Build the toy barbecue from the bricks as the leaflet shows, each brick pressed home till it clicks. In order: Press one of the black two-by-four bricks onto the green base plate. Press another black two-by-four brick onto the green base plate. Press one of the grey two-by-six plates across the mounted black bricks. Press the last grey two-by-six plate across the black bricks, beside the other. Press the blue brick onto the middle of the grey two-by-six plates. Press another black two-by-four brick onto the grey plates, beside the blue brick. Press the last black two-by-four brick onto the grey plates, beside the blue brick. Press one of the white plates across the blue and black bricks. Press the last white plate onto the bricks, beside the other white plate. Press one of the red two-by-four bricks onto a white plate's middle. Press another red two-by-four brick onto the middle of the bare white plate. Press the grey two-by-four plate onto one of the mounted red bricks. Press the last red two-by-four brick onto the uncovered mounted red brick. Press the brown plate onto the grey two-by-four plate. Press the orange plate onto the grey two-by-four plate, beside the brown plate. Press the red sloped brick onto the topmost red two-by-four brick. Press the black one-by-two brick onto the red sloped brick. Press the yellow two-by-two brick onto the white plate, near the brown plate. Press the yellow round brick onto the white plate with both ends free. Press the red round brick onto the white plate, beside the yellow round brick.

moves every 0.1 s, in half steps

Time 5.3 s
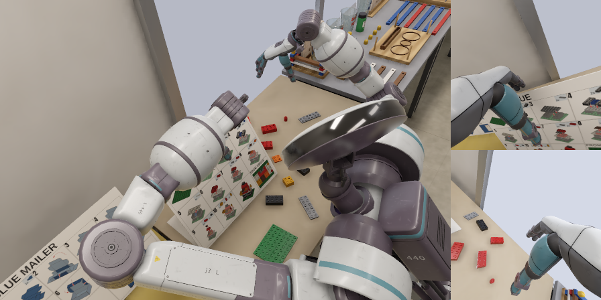C548 R525708536499600501409499542119t521486652i530630654m506630655e630730506 L458701433500600500591500459119t522514652i530370654m506370654e425647321

hold
R500496500 L500498500
R500490500e500492500 L500490500e494516504
R500478500e498482499 L500478500e491522507
R500468500e500472500 L500468500e493516508
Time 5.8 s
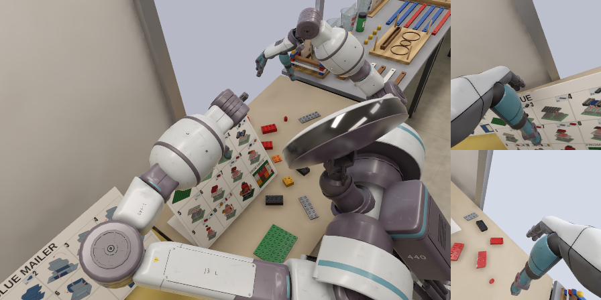C548 R525706536499600501409499542119t521486652i530630654m506630655e630729506 L458699433500600500591500459119t522514652i530370654m506370654e424649322

R500460500e500464500 L501460498e496502507
R503454499e502456501 L503454499e498496506
R500444500e499448502 L500442500e500488506
R500442500e501448504 L500444500e502484507
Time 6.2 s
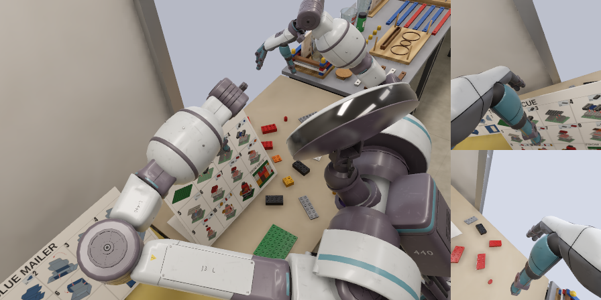C548 R526696536499600501409499542119t521486652i530630654m506630655e630720507 L459689432500600500591500459119t522514652i530370654m506370654e424649323

R500448500e499452502 L500450500e502480505
R500452500e502454501 L500454500499500502500e503476503
R500452500501500503500e502456501 L500452500e503474503
R500458500e502460501 L500458500e504476501
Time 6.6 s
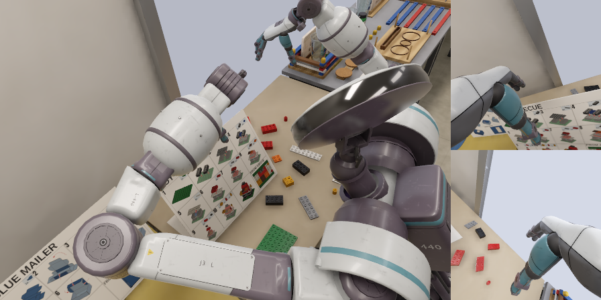C548 R526686536499600501409498542119t521486652i530630654m506630655e630710507 L459679432499600500591500459119t522514652i530370654m506370654e424644324

R500466500e500468500 L500466500e502480501
R500464500e497464501 L500464500e502478501
R500464500e498464499 L499464502e504476501
R500460500e500460500 L500460500502500501500e504474501
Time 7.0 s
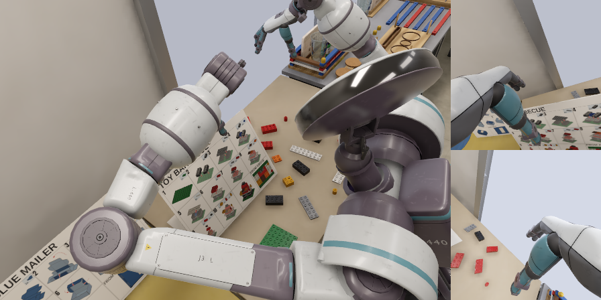C548 R526678536498600501409498542119t521486652i530630654m506630655e630703507 L458671432499600500591500459119t522514652i530370654m506370654e425639324

R500460500e500460500 L500460500e504474499
R500458500e500458500 L501456498e504472499
R500456500e500456500 L500456500e506470502
R500454500e500456500 L500454500e506468502
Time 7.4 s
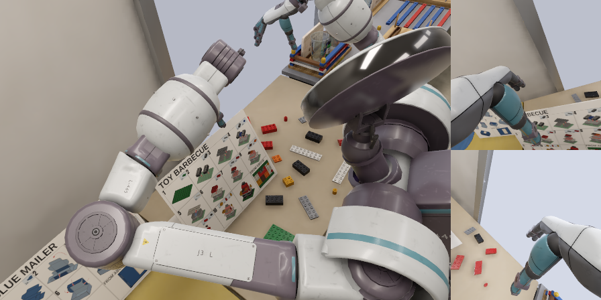C548 R526670536498600501409498542119t521486652i530630654m506630655e630694507 L459663432499600501591501459119t522514652i530370654m506370654e426634324

R500456500e500458500 L502458501e506468500
R501460498e501460498 L502458501e506470500
R501458498e501458498 L500458500e508470501
R500456500e503456499 L500456500e509468499
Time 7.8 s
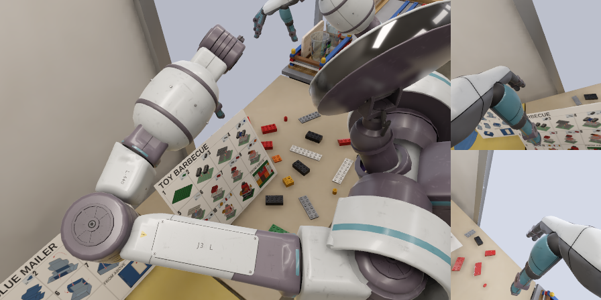C548 R526661536498600501409498542119t521486652i530630654m506630655e630686507 L459654432499600501591501459119t522514652i530370654m506370654e427628324

R500458500e503456497 L500458500e510468497
R502456501e504456495 L501458498e512466496
R502452501e504450495 L500452500e514464496
R500452500e506448496 L500454500e516466495
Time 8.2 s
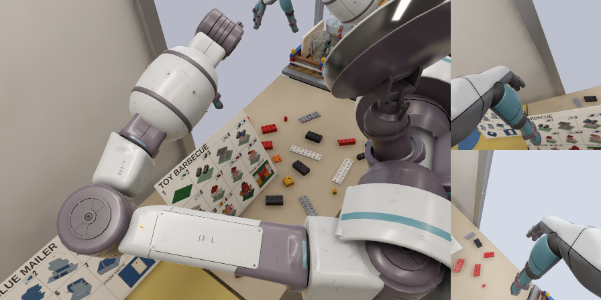C548 R526652536498600501409498542119t521486652i530630654m506630655e631676506 L459645432499600500591501459119t522514652i530370654m506370654e430621324

R500458500e506450496 L500458500e516470495
R500464500e506456494 L498464499e519478494
R498474499e507460492 L498474499e520482492
R497484501500500500500e507470492 L497486501e518496496
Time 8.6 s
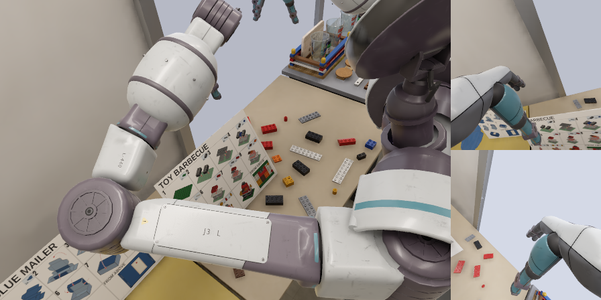C548 R526644536498600501409498542119t521486652i530630654m506630655e632666505 L459637432499600500591501459119t522514652i530370654m506370654e433615323

R497498501499500497500e504484495 L497500501499500497500e510516501
R497504501 L497508501e504524506
R497502501 Le501514504
hold
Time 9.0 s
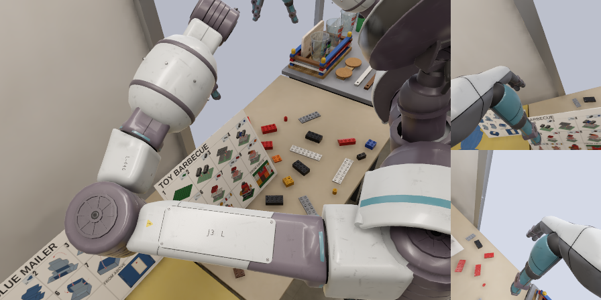C548 R525645536500600500409500542119t521486652i530630654m506630655e632664505 L458638433501600500591499459119t522514652i530370654m506370654e435619323

hold
hold
B497500495
B488501482
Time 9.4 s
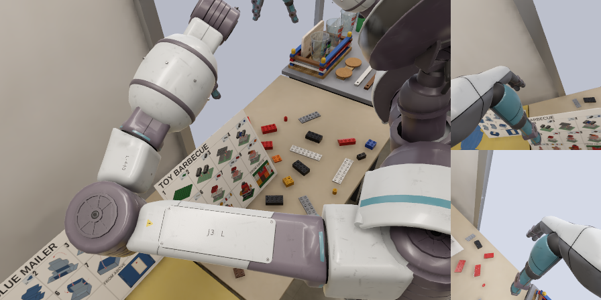C548 R526644536499600500409499542119t521486652i530630654m506630655e633664504 L459638433501600500591499459119t522514652i530370654m506370654e435619323

B477503463
B466506446
B459507436
B457507434
